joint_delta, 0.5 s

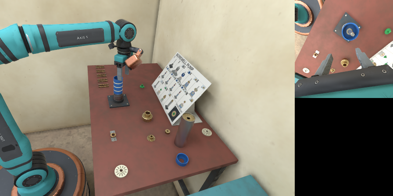R joints -33 -6 94 0 92 56, 505 284 215, 0 0 -100, 40 92 0, 67. Camera 559 -475 624, 9 81 -58, 99 -4 11

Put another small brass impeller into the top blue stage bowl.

R661518534499445480476
